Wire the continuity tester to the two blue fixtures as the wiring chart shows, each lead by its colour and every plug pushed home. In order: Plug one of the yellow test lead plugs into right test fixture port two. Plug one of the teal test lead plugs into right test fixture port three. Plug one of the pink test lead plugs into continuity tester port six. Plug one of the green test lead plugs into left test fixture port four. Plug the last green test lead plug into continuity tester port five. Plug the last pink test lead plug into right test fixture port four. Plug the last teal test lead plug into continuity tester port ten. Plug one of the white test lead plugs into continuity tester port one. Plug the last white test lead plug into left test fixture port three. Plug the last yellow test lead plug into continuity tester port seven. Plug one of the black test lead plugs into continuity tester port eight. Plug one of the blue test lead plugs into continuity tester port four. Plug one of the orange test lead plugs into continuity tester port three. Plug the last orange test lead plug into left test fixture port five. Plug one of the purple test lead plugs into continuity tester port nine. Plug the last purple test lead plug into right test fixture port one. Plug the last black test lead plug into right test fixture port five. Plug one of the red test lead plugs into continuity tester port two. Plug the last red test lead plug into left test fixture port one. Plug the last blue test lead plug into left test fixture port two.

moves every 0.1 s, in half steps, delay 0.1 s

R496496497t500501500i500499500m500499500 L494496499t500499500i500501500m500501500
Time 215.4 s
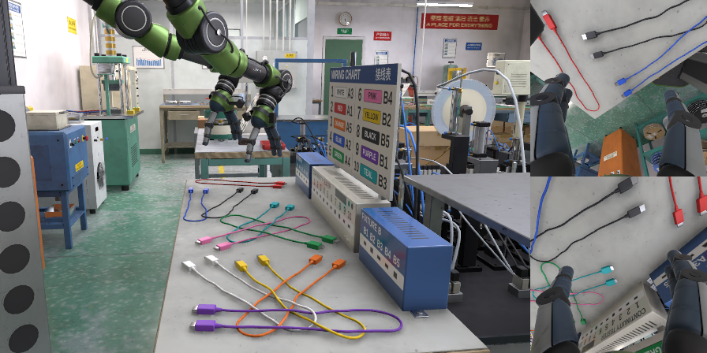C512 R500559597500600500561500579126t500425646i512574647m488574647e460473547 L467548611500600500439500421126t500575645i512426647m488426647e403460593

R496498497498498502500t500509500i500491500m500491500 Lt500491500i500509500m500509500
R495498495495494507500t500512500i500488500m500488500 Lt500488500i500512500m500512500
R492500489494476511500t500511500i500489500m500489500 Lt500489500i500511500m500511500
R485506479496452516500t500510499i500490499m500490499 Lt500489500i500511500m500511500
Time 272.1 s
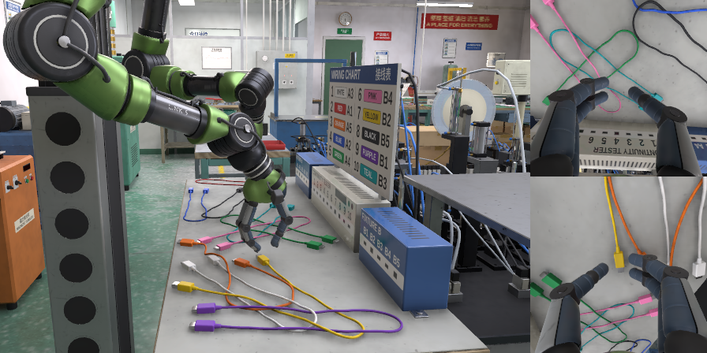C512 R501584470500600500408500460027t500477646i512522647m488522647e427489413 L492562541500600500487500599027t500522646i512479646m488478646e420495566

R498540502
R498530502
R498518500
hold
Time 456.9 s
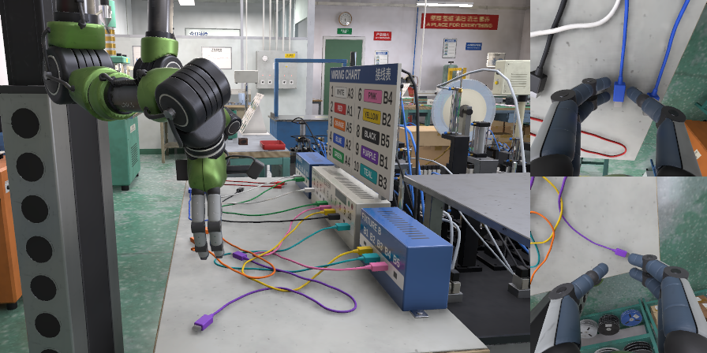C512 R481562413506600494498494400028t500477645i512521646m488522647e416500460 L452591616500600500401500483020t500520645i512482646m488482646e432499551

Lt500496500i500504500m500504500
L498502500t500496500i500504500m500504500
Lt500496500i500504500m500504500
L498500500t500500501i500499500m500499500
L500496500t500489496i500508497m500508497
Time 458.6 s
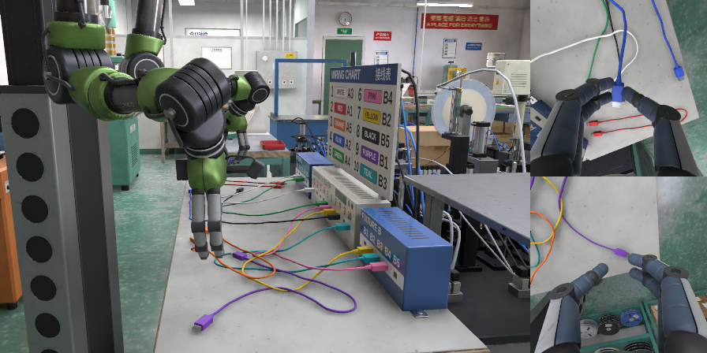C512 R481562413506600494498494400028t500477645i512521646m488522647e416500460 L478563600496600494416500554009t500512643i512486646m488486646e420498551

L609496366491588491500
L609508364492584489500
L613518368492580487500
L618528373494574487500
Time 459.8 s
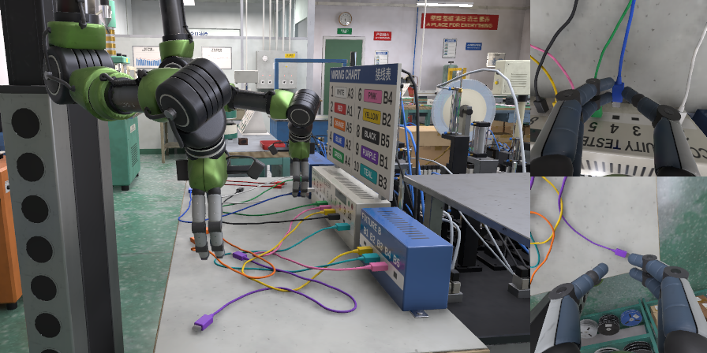C512 R481562413506600494498494400028t500477645i512521646m488522647e416500460 L525577550500600491494509599009t500512644i512486646m488486646e445500560

hold
hold
hold
L500500500
L508506501502498500500
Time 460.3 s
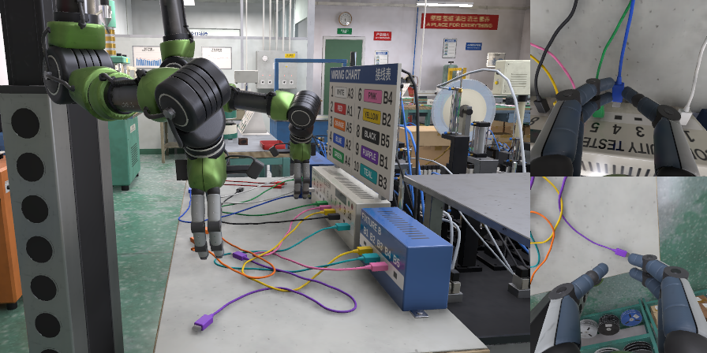C512 R481562413506600494498494400028t500477645i512521646m488522647e416500460 L525577549501600491495509599009t500512644i512486646m488486646e445500560

L519512504502496500500
L527516504502494502500
L531516506502494502500
L529514506
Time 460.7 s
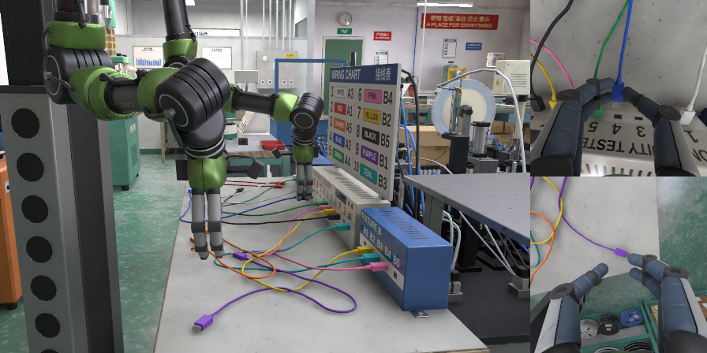C512 R481562413506600494498494400028t500477645i512521646m488522647e416500460 L528579550500600492493508599009t500512644i512486646m488486646e450499559

L527508504502498500500
L523504503
L519500504
L517500504
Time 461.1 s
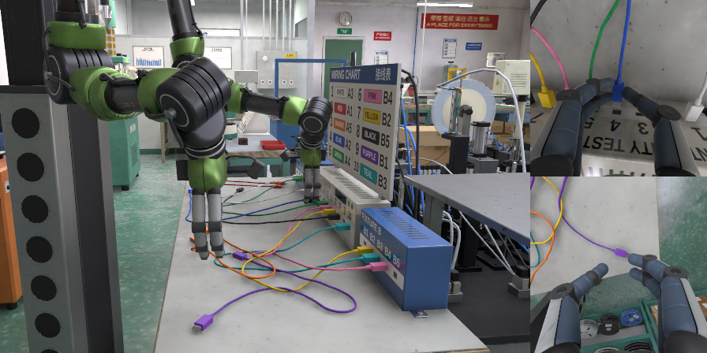C512 R481562413506600494498494400028t500477645i512521646m488522647e416500460 L532581550500600492491508599009t500512644i512486646m488486646e454499558

L517498504
L516498502
L516500502
L516500502
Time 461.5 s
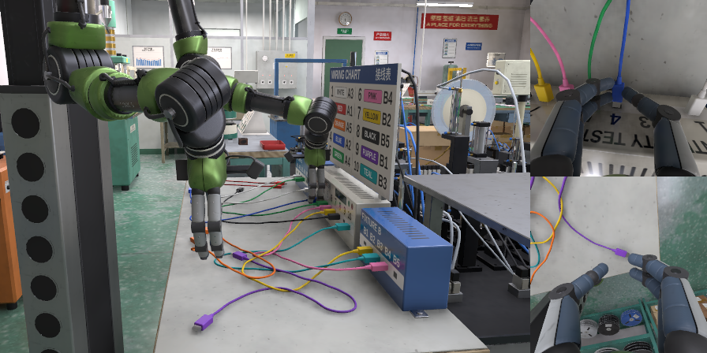C512 R481562413506600494498494400028t500477645i512521646m488522647e416500460 L535581551500600493491507599009t500512644i512486646m488486646e457498558

L518498502
L518498502500502498500
L516500502500506498500
L518500502500508498500
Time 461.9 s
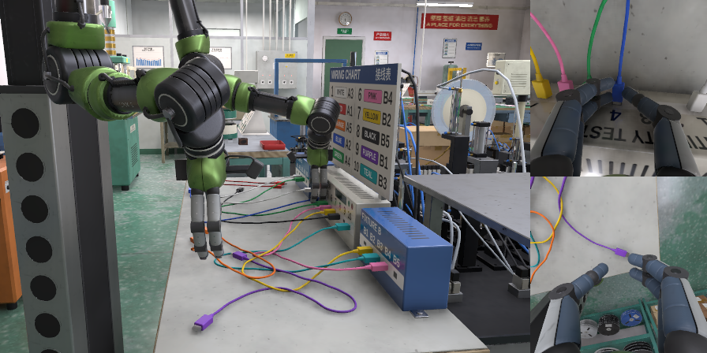C512 R481562413506600494498494400028t500477645i512521646m488522647e416500460 L537581551500600493491507599009t500513644i512486646m488486646e459498557

L520500501500510498500
L522498501500508498500
L522498501500508498500
L524498501t500475486i500523490m500522490
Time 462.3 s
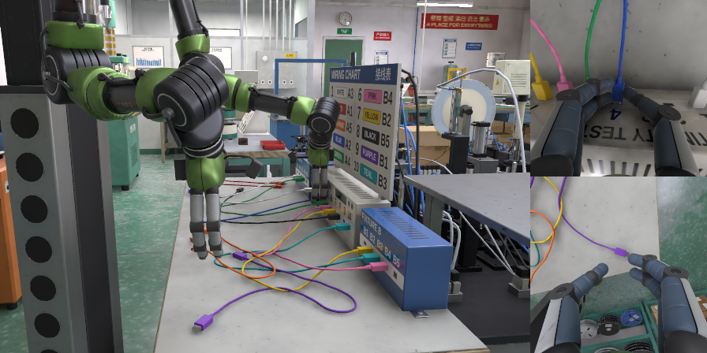C512 R481562413506600494498494400028t500477645i512521646m488522647e416500460 L537581551499600493496507600009t500513644i512486646m488486646e459497557

L520500501500504498500
L522500501
L524498501
L524498501500500498500
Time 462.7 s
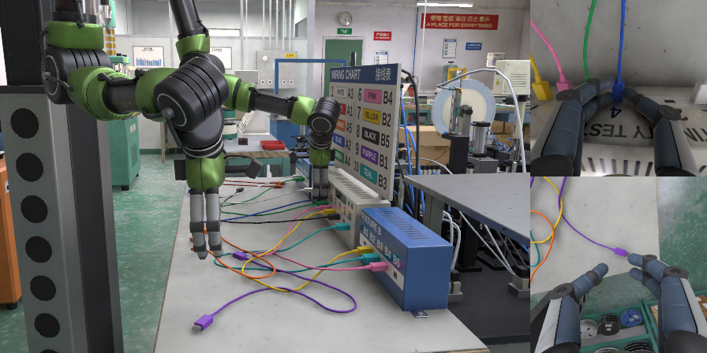C512 R481562413506600494498494400028t500477645i512521646m488522647e416500460 L538581551499600493499507600009t500512644i512485646m488486646e460497557

hold
hold
L512500498t500487494i500512496m500512496
L502500498t500501500i500501500m500501500
L500500498t500501500i500499500m500499500
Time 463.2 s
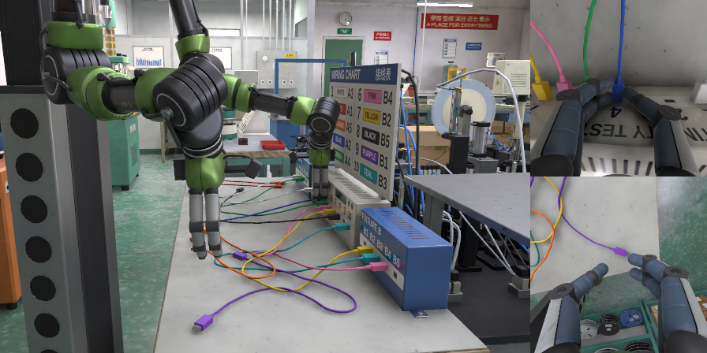C512 R480562413506600494498494400028t500477645i512521646m488522647e416500460 L538581551499600493499507600010t500513644i512485647m488486646e460497557

L500498498t500501500i500498500m500498500
L500494498
L500486498
L500474498m500498500
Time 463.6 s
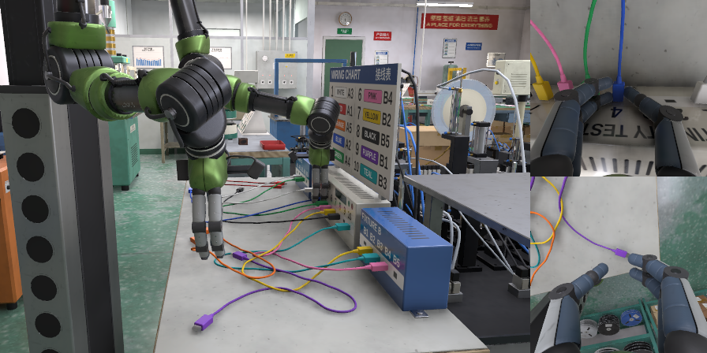C512 R481562413506600494498494400028t500477645i512521646m488522647e416500460 L538581551500600493499507600014t500516644i512483647m488485646e458498557

L498464500
L494456499t500499499m500499500
L488452500
L473454494500494498500
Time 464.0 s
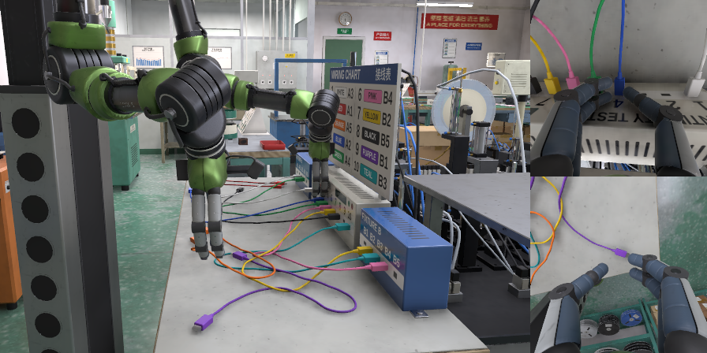C512 R481562413506600494498494400028t500477645i512521646m488522647e416500460 L538575551500600493499507600014t500515644i512483647m488484646e457498558

L456456488499484496500t500501501i500499500
L435460479497464492500t500503502m500499500
L415464471494444489500t500503502
L396474462486428484500t500503501
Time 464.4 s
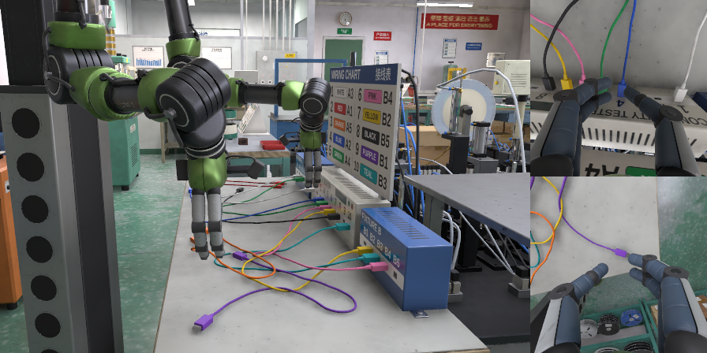C512 R481562413506600494498494400028t500477645i512521646m488522647e416500460 L531568549504600492488508599016t500516645i512482647m488483646e450499559

L383484453479416483500
L376498446474410483500
L373508443472408486500
L375518442475406493500
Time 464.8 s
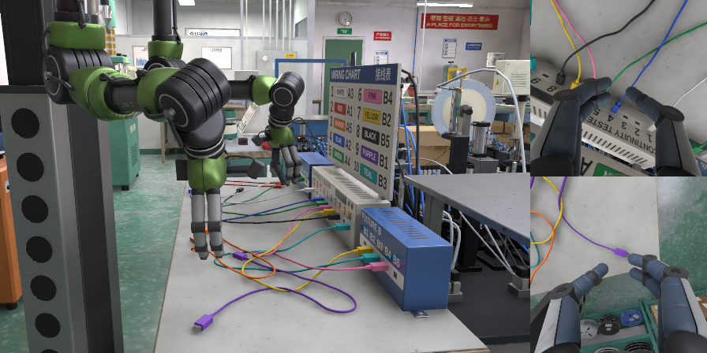C512 R481562413506600494498494400028t500477645i512521646m488522647e416500460 L513566540519597487447521582019t500519645i512482647m488483646e434500564

L380528446478404505500
L384536449482402515500
L389540453485402522500
L393538456487404526500
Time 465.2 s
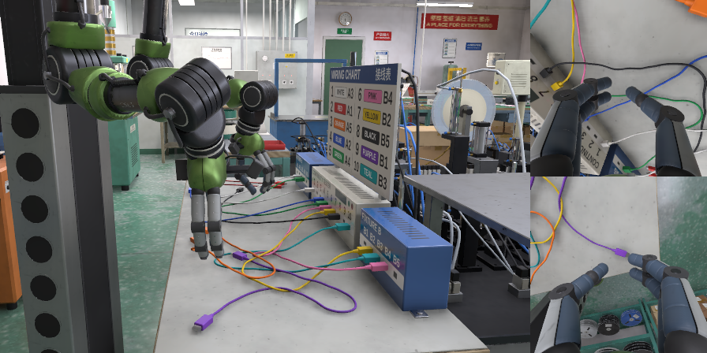C512 R481562413506600494498494400028t500477645i512521646m488522647e416500460 L495571532525596488414528542019t500519645i512482647m488483646e422498571

L400534459490404530500
L410528462490404528500
L418522463492402527500
L428516463493402525500
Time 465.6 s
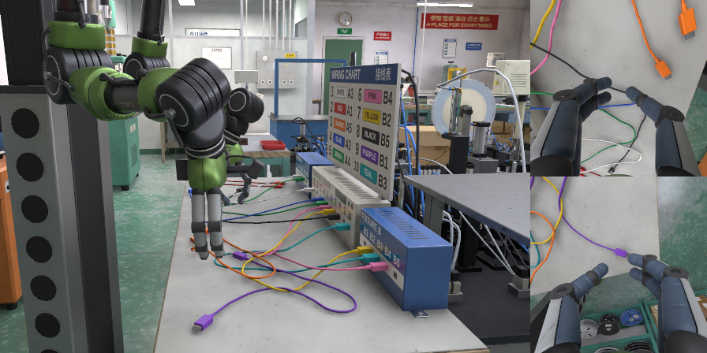C512 R481562413506600494498494400028t500477645i512521646m488522647e416500460 L480576525516598494402516491019t500519645i512482647m488483646e418497575

L439510466495402525500
L447510469497406523500
L454510472499414520500
L461520477502432516500
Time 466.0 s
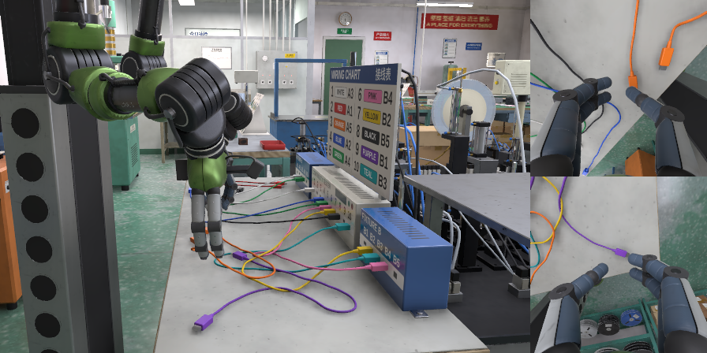C512 R481562413506600494498494400028t500477645i512521646m488522647e416500460 L470578520506600498418504442019t500519645i512482647m488483646e415496579

L467526482504450512500
L479522491503470508500
hold
hold
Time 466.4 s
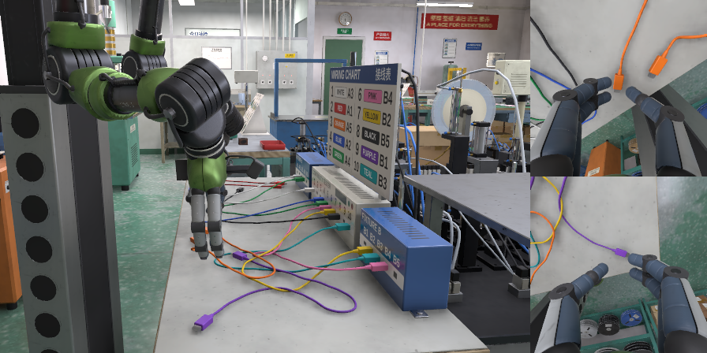C512 R481562413506600494498494400028t500477645i512521646m488522647e416500460 L465581517499600501437501423019t500519645i512482647m488483646e414495582

hold
hold
L498518502498508498500t500504500i500496499m500495500
L499536504496516499500
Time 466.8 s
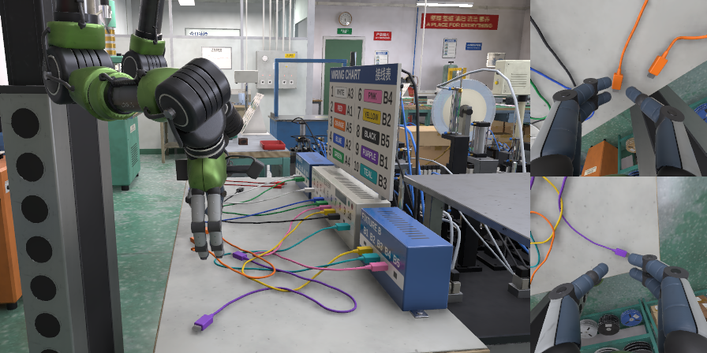C512 R481562413506600494498494400028t500477645i512521646m488522647e416500460 L465582517499600501438500422019t500519645i512482647m488483646e414495582

L501548504496516499500i500496500
L501548504498510498500t500502500
L500540502
L498530502
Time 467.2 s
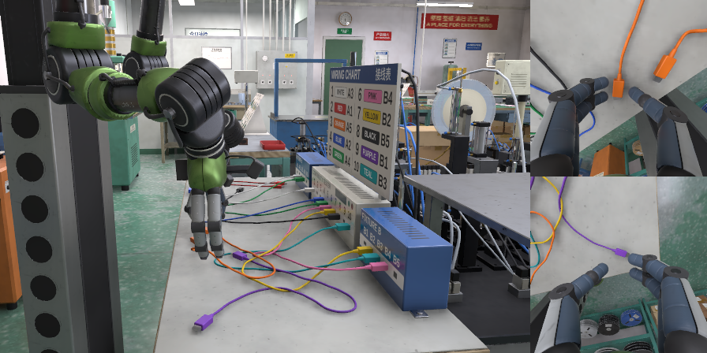C512 R481562413506600494498494400028t500477645i512521646m488522647e416500460 L465589518500600499432499427028t500523645i512478646m488478646e416496580

L498518500
hold
hold
hold
L500502502t500497500i500504500m500503500
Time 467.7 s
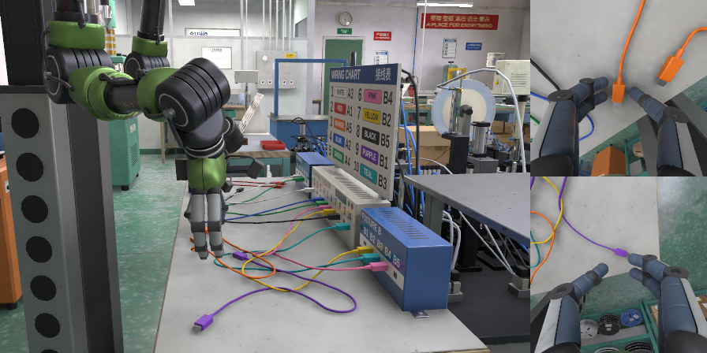C512 R481562413506600494498494400028t500477645i512521646m488522647e416500460 L465591518500600499432500427028t500523645i512478646m488478646e417496579

L500500502500502502500t500496500m500504500
Li500505500
Lt500496500i500504500m500504500
L498502500t500496500i500504500m500504500
Lt500496500i500504500m500504500
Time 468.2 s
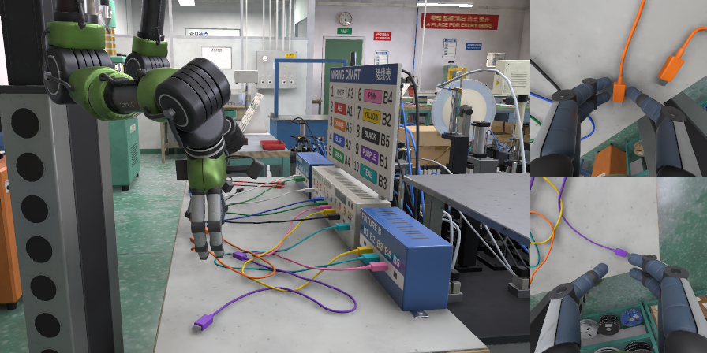C512 R481562413506600494498494400028t500477645i512521646m488522647e416500460 L465591518499600500431499427020t500519645i512482646m488482646e417496579

Lt500496500i500504500m500504500
Lt500501500i500504500m500504500
L500496502t500495498i500503499m500503499
L500486502t500484493i500511495m500511495
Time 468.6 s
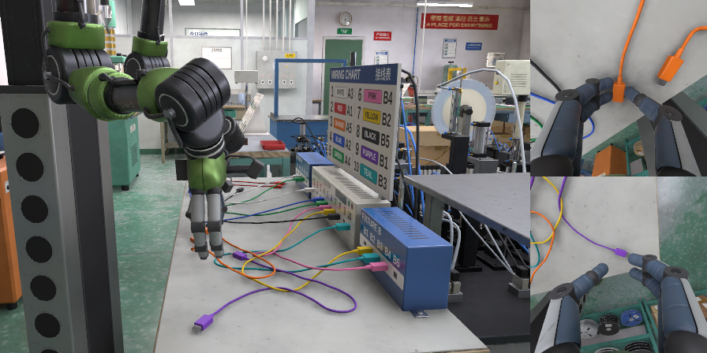C512 R481562413506600494498494400028t500477645i512521646m488522647e416500460 L465591518499600499431499427015t500517645i512485647m488485647e417496579

L503462506500502500500t500473486i500519491m500519491
L508438511498508500500t500473485i500521490m500521490
L519420522495530493500i500522490m500522490
L533416534494558485500
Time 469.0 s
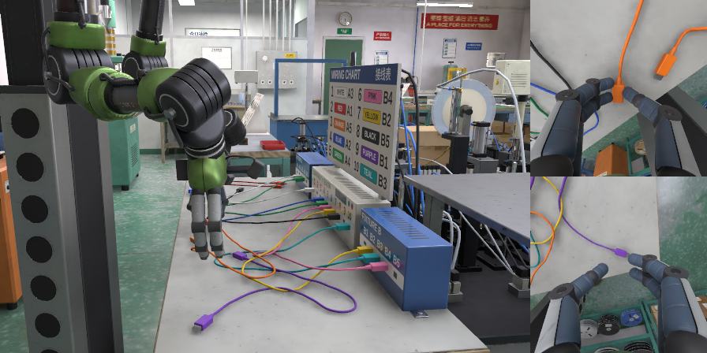C512 R481562413506600494498494400028t500477645i512521646m488522647e416500460 L466585519499600499429499429010t500513644i512486646m488486646e415496580

L542424541495580478500
L549436548498594474500
L560450552502600471500
L570462557504602469500
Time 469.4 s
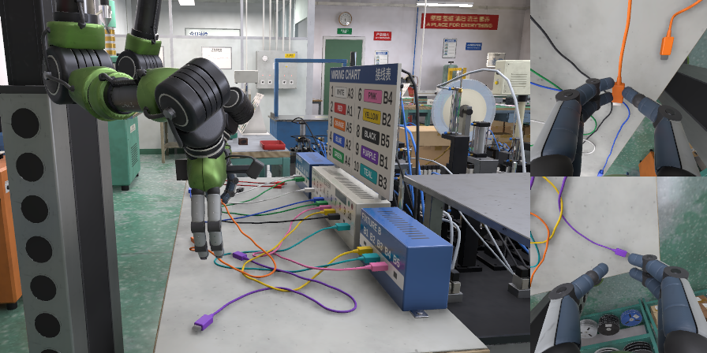C512 R481562413506600494498494400028t500477645i512521646m488522647e416500460 L474572526512599493405510471010t500513643i512486646m488486646e412495578

L583476561508602469500
L589486563512604470500
L593490564517604474500
L594490566520606481500
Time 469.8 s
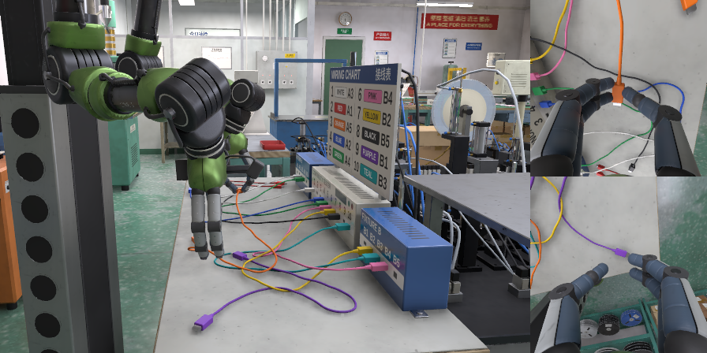C512 R481562413506600494498494400028t500477645i512521646m488522647e416500460 L488569536523596486407526527010t500513643i512486646m488486646e414496573

L596484570523606491500
L599480573528604498500
L603484573529604504500
L604496571530604510500
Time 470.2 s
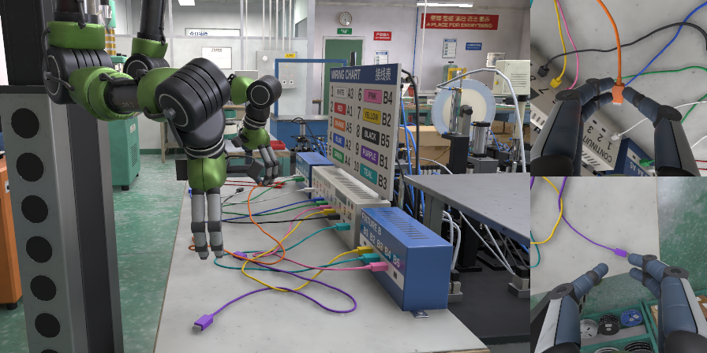C512 R481562413506600494498494400028t500477645i512521646m488522647e416500460 L502567545520597485433525570010t500513643i512486646m488486646e420498569

L602518565526600515500
L599540557523592519500t500476487i500523489
L585554547514568516500
L569554535510542511500
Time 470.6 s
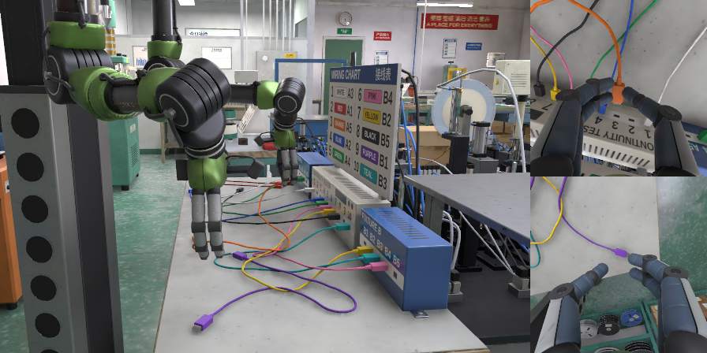C512 R481562413506600494498494400028t500477645i512521646m488522647e416500460 L518571555505599490477511597010t500513643i512486646m488486646e434500563

L543540522505522503500
hold
hold
hold
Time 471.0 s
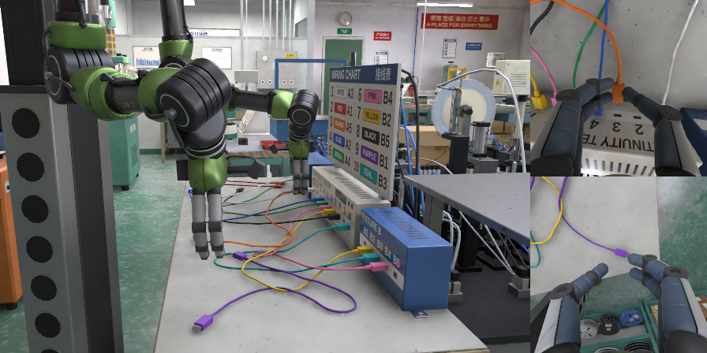C512 R481562413506600494498494400028t500477645i512521646m488522647e416500460 L525577559501600492490508599010t500513643i512486646m488486646e443500561

hold
hold
hold
hold
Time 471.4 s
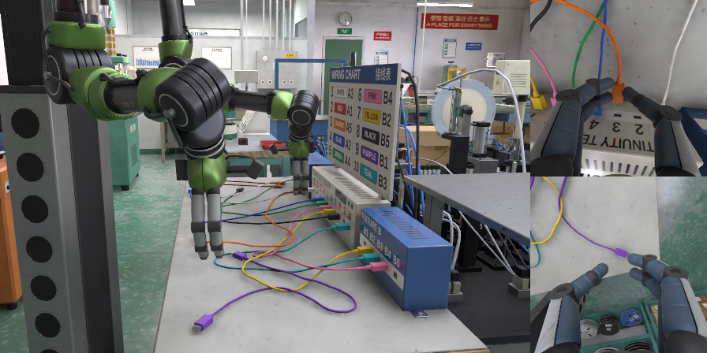C512 R481562413506600494498494400028t500477645i512521646m488522647e416500460 L525577559501600493491507599010t500513643i512486646m488486646e443500561

hold
hold
hold
hold
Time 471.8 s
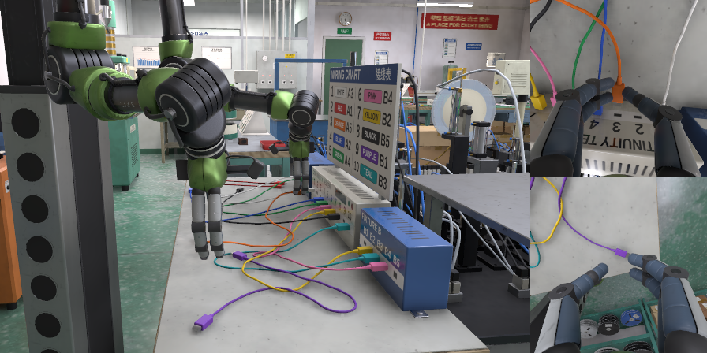C512 R481562413506600494498494400028t500477645i512521646m488522647e416500460 L525577559501600493491507599010t500513643i512486646m488486646e443500561

hold
hold
L506504503
L515510504t500476488m500523489
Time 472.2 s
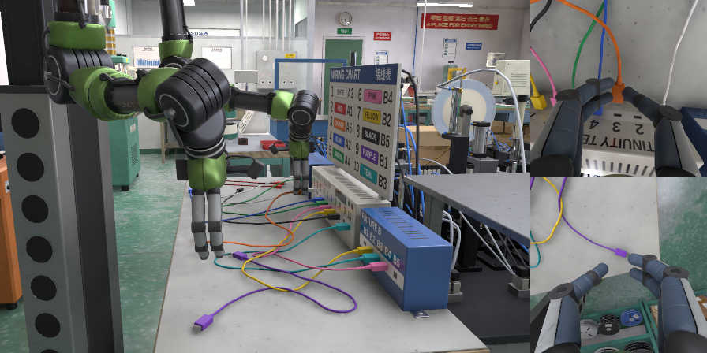C512 R481562413506600494498494400028t500477645i512521646m488522647e416500460 L525577559501600493491507599010t500513643i512486646m488486646e443500561

L521516505
L525518507500500502500
L525514507
L525510507
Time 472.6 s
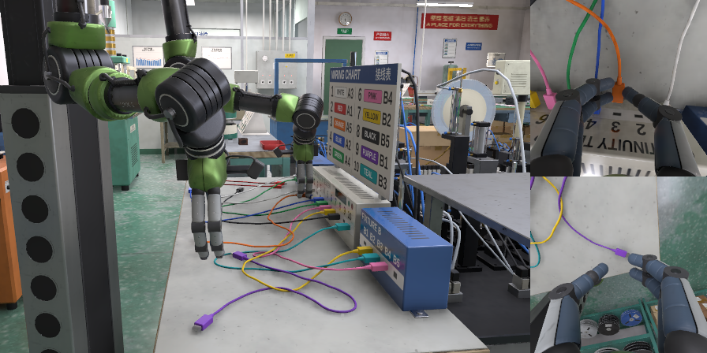C512 R481562413506600494498494400028t500477645i512521646m488522647e416500460 L529579559501600493491507599010t500513644i512486646m488486646e447500561

L521506505
L519502504
L517500504
L519498504
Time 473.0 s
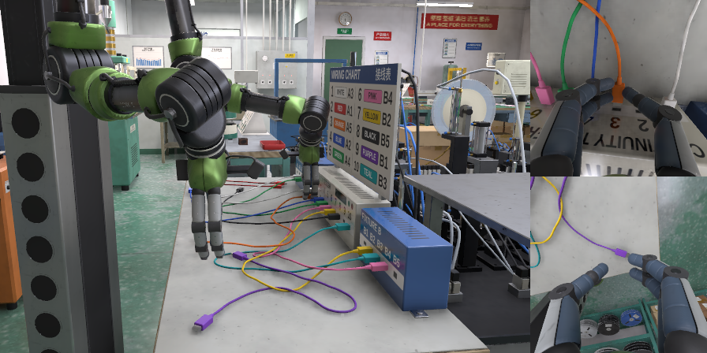C512 R481562413506600494498494400028t500477645i512521646m488522647e416500460 L532581560500600493490507599010t500513644i512486646m488486646e452499560

L519498504
L518498502
L518500502
L519500504
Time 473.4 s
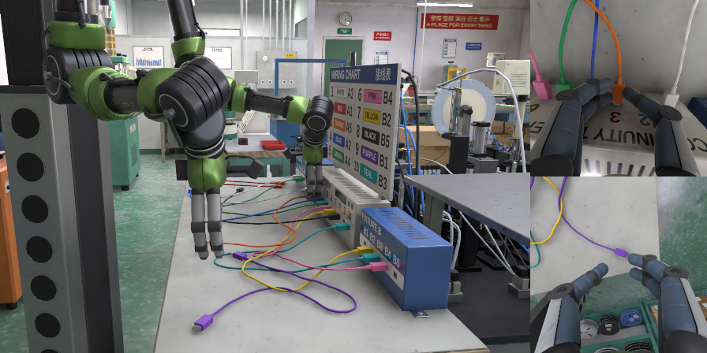C512 R481562413506600494498494400028t500477645i512521646m488522647e416500460 L535581560500600493490507599010t500513644i512486646m488486646e454499560

L519498504
L519498504500502498500
L519498504
L521500503
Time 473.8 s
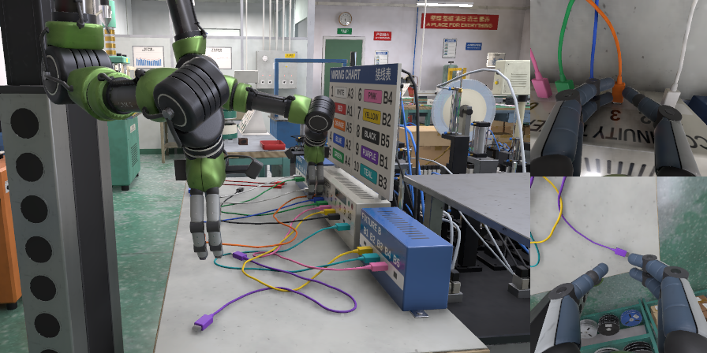C512 R481562413506600494498494400028t500477645i512521646m488522647e416500460 L536580560500600493491507599010t500513644i512486646m488486646e457498560

Lt500477489i500524488
L516500502t500474486i500522490m500521490
L519500504
L521500503
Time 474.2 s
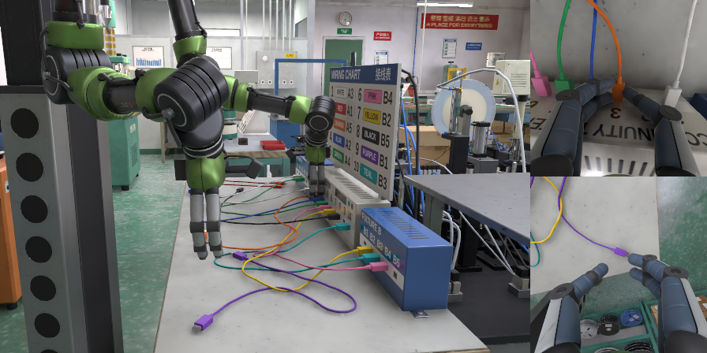C512 R481562413506600494498494400028t500477645i512521646m488522647e416500460 L536581561500600493492507599010t500513644i512486646m488486646e457498560

hold
hold
L510498501t500477488i500520491m500520491
L500498500t500489496i500509497m500509497
L498498500t500501500i500499500m500499500
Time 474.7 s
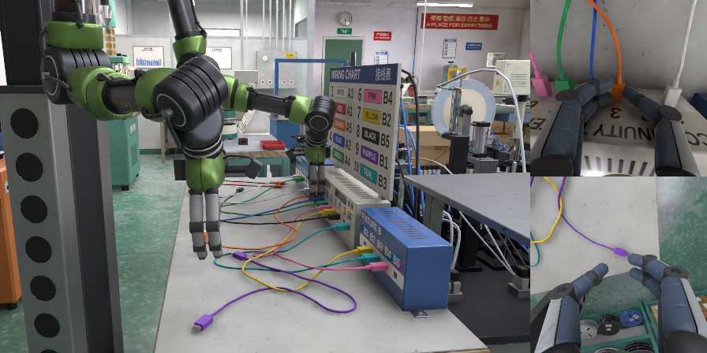C512 R481562413506600494498494400028t500477645i512521646m488522647e416500460 L536581560500600493492507599010t500513644i512485646m488486646e457498560

L498498500500500500500t500502500i500498500m500498500
L500494500
L500486500
L498474500
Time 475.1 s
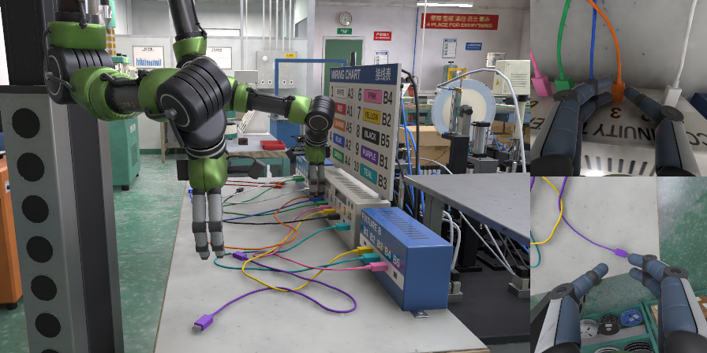C512 R481562413506600494498494400028t500477645i512521646m488522647e416500460 L536580561500600493492507599015t500516644i512483646m488484646e456498560

L496464501
L494456499t500499500
L488454498
L472454490500496498500t500501500m500499500
